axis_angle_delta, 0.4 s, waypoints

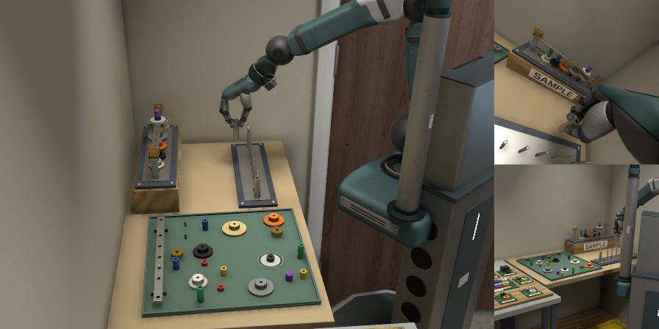R 427 290 945, 0 1 -100, 81 59 0, 6, tips 15 35 124, 24 55 125, 6 58 125. Base. Camera -689 1231 1641, 65 -57 -49, -66 -75 0

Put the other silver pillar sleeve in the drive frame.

position: 5.1 -8.5 0.7; rotation: -0.02 0.00 -1.00 11.9; gripper: 0.0; thumb: 0.1 0.9 -0.2; index: -0.1 -0.4 -0.2; middle: 0.0 -0.4 -0.2
